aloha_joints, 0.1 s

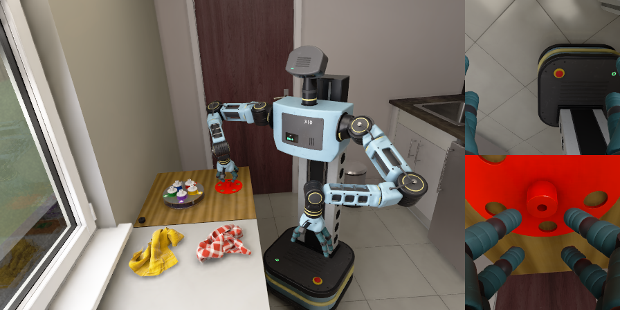R joints 72 88 -96 136 80 -97 110, 235 -345 758, -35 -21 -91, 52 -86 0, 32, tips 19 -24 131, 19 25 131, -19 25 131, -19 -24 131. L joints 42 53 -60 119 -119 93 -33, 390 198 718, 0 0 -100, 0 -100 0, 112, tips 19 66 131, 19 -66 131, -19 -66 131, -19 66 131. Torso joints 578. Base. Camera 1186 568 1493, -67 -61 -42, -65 76 -8
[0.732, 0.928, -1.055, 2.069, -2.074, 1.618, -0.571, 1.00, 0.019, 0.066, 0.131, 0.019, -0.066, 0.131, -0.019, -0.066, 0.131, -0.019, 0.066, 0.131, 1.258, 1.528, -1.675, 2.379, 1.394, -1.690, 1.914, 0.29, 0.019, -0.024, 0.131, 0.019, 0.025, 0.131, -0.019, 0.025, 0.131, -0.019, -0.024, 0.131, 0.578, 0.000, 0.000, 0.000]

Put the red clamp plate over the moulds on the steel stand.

[0.732, 0.928, -1.055, 2.069, -2.074, 1.618, -0.571, 1.00, 0.019, 0.066, 0.131, 0.019, -0.066, 0.131, -0.019, -0.066, 0.131, -0.019, 0.066, 0.131, 1.230, 1.513, -1.694, 2.358, 1.359, -1.655, 1.915, 0.17, 0.019, -0.020, 0.130, 0.019, 0.019, 0.129, -0.019, 0.019, 0.129, -0.019, -0.017, 0.129, 0.578, 0.000, 0.000, 0.000]
